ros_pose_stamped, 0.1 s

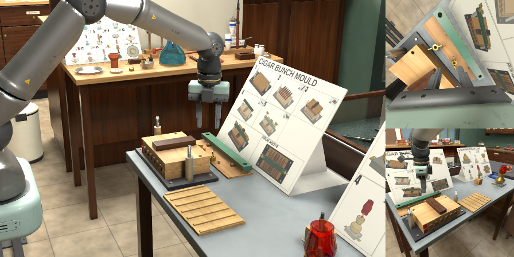R 626 11 114, -1 0 -100, 85 -52 -1, 40. Camera 42 -1221 612, 37 86 -35, 92 -40 0
pose: {position: {x: 0.6264, y: 0.0114, z: 0.1141}, orientation: {x: -0.871, y: -0.491, z: 0.002, w: 0.003}}
gripper: {position: 0.0396}

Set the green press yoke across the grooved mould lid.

pose: {position: {x: 0.6614, y: 0.0118, z: 0.1088}, orientation: {x: -0.777, y: -0.629, z: 0.000, w: -0.001}}
